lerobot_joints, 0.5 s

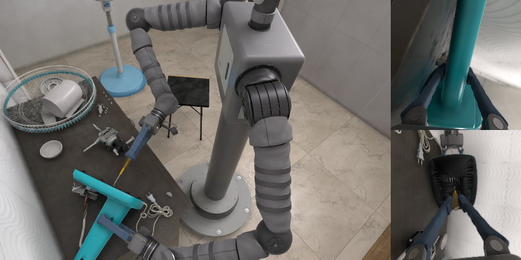R joints 84 8 -132 115 -11 -68 -138, 433 176 888, 53 80 -27, 2 31 95, 13. L joints -14 46 -7 84 -23 49 -36, 509 384 816, 83 -56 4, 14 27 95, 48. Camera 293 672 1675, -10 -61 -79, -99 8 7
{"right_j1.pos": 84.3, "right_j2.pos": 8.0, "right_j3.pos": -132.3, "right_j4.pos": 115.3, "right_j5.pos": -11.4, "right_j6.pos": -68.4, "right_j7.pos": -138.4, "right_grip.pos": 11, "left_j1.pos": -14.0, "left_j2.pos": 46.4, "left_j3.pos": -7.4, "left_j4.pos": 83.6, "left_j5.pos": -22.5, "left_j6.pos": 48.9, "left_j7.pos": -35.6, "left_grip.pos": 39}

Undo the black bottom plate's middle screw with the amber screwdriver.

{"right_j1.pos": 73.9, "right_j2.pos": 16.6, "right_j3.pos": -119.4, "right_j4.pos": 117.0, "right_j5.pos": -9.0, "right_j6.pos": -59.8, "right_j7.pos": -117.3, "right_grip.pos": 0, "left_j1.pos": -14.0, "left_j2.pos": 46.5, "left_j3.pos": -7.6, "left_j4.pos": 83.4, "left_j5.pos": -22.6, "left_j6.pos": 49.0, "left_j7.pos": -35.4, "left_grip.pos": 28}
